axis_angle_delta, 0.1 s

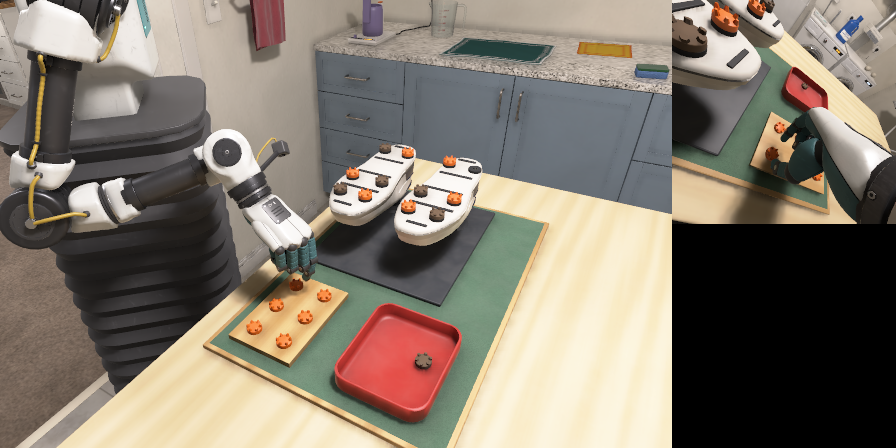R 266 -340 919, 0 1 -100, 66 -75 0, 19, tips 15 24 124, 15 71 126, 6 44 74, -10 40 66, -22 39 59. Base. Camera 217 -991 1445, 15 82 -56, 98 -21 -4

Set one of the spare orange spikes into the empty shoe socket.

position: 0.0 0.0 -0.4; thumb: 0.0 -0.1 0.0; index: 0.0 0.0 0.0; middle: 0.0 0.0 0.0; ring: 0.0 0.0 0.0; little: 0.0 0.0 0.0
base: 0.0 0.0 0.0
